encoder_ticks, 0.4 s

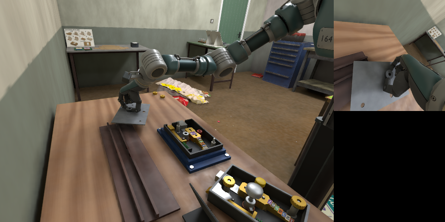R joints 46 17 -39 66 3 -85 71, 688 -191 41, 0 0 -100, 70 -72 0, 12, tips 17 28 107, 19 65 108, 6 45 63, -11 43 56, -22 42 51. Torso joints 813. Base. Camera 667 450 361, -17 -88 -45, -98 17 4
2570,2242,1604,2798,2083,1086,2856,12,17,28,107,19,65,108,6,45,63,-11,43,56,-22,42,51,813,0,0,2048

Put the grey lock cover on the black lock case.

2574,2253,1614,2859,2092,1036,2838,0,17,39,102,20,51,101,6,45,63,-11,43,56,-22,42,51,813,0,0,2048
